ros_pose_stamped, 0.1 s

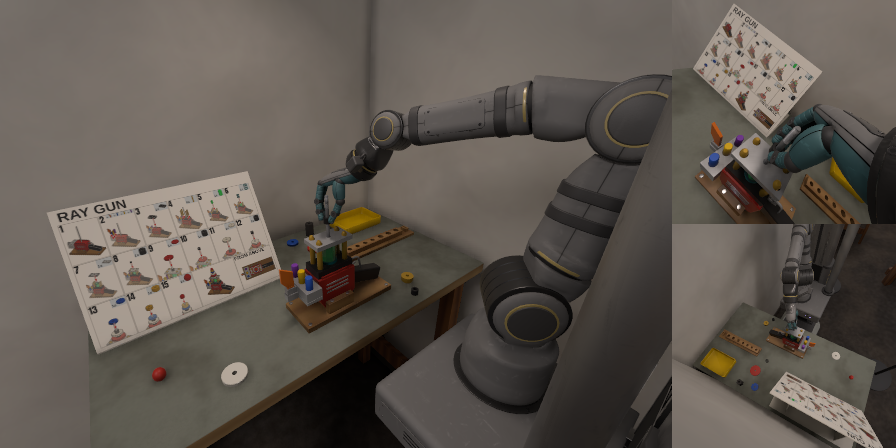R 414 106 230, -3 27 -96, 98 18 2, 11, tips 13 26 104, 20 48 106, 5 49 105. Base. Camera -79 437 507, 73 -52 -45, -59 -80 -3
pose: {position: {x: 0.4137, y: 0.1058, z: 0.2304}, orientation: {x: -0.634, y: -0.761, z: -0.098, w: 0.099}}
gripper: {position: 0.0106}
thumb: {thumb_x: 0.0128, thumb_y: 0.0256, thumb_z: 0.1044}
index: {index_x: 0.0198, index_y: 0.0483, index_z: 0.1056}
middle: {middle_x: 0.0047, middle_y: 0.0494, middle_z: 0.1048}
base: {forward: 0.0000, left: 0.0000, turn_left: 0.000}

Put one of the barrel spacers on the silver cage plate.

pose: {position: {x: 0.4139, y: 0.1051, z: 0.1982}, orientation: {x: -0.634, y: -0.761, z: -0.100, w: 0.095}}
gripper: {position: 0.0000}
thumb: {thumb_x: 0.0139, thumb_y: 0.0366, thumb_z: 0.1014}
index: {index_x: 0.0185, index_y: 0.0415, index_z: 0.1033}
middle: {middle_x: 0.0046, middle_y: 0.0448, middle_z: 0.1029}
base: {forward: -0.0001, left: -0.0001, turn_left: 0.000}
